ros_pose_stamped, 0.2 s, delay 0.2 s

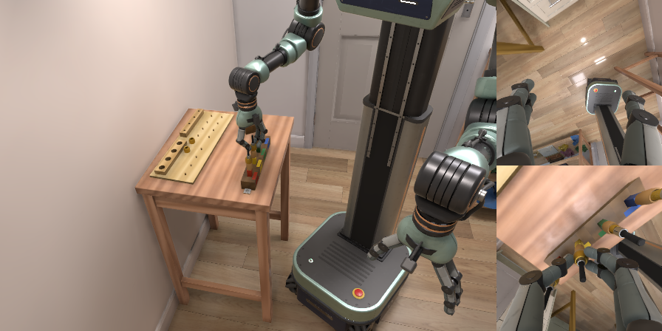R 292 -287 116, -4 3 -100, -99 14 4, 14, tips 0 -16 146, 12 15 147, -12 16 146. L 524 335 253, 0 0 -100, 0 -100 0, 126, tips 0 75 145, 12 -74 147, -12 -74 147. Base. Camera 972 410 850, -52 -56 -65, -69 72 -6
right_pose: {position: {x: 0.2924, y: -0.2871, z: 0.1156}, orientation: {x: 0.656, y: -0.754, z: -0.022, w: 0.005}}
right_gripper: {position: 0.0141}
right_thumb: {thumb_x: 0.0000, thumb_y: -0.0156, thumb_z: 0.1456}
right_index: {index_x: 0.0115, index_y: 0.0151, index_z: 0.1466}
right_middle: {middle_x: -0.0115, middle_y: 0.0161, middle_z: 0.1463}
left_pose: {position: {x: 0.5239, y: 0.3352, z: 0.2530}, orientation: {x: 1.000, y: 0.000, z: -0.001, w: 0.001}}
left_gripper: {position: 0.1261}
left_thumb: {thumb_x: 0.0000, thumb_y: 0.0751, thumb_z: 0.1454}
left_index: {index_x: 0.0115, index_y: -0.0741, index_z: 0.1465}
left_middle: {middle_x: -0.0115, middle_y: -0.0741, middle_z: 0.1465}
base: {forward: 0.0000, left: 0.0000, turn_left: 0.000}

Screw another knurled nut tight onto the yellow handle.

right_pose: {position: {x: 0.2921, y: -0.2879, z: 0.1148}, orientation: {x: 0.577, y: -0.816, z: -0.023, w: 0.004}}
right_gripper: {position: 0.0005}
right_thumb: {thumb_x: 0.0000, thumb_y: 0.0009, thumb_z: 0.1381}
right_index: {index_x: 0.0115, index_y: 0.0026, index_z: 0.1421}
right_middle: {middle_x: -0.0115, middle_y: 0.0036, middle_z: 0.1418}
left_pose: {position: {x: 0.5239, y: 0.3350, z: 0.2529}, orientation: {x: 1.000, y: 0.000, z: -0.001, w: 0.000}}
base: {forward: 0.0000, left: -0.0001, turn_left: 0.000}
